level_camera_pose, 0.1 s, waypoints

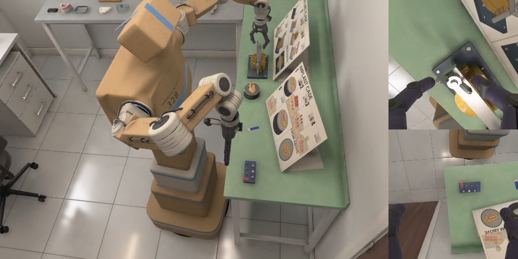R 11 1007 614, 0 100 0, 26 0 96, 126, tips 0 -74 146, 0 74 147. L 209 1273 1417, -1 100 0, 72 0 -70, 50, tips 0 34 146, 0 -33 147. Base. Camera 1384, -10 82 56, 99 12 0
R503752403500600500526500596126t500500500i500500500 L552818604499600500572500430050t500500500i500500500 B500500500

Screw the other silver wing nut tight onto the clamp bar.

L552817604500600501577500436050
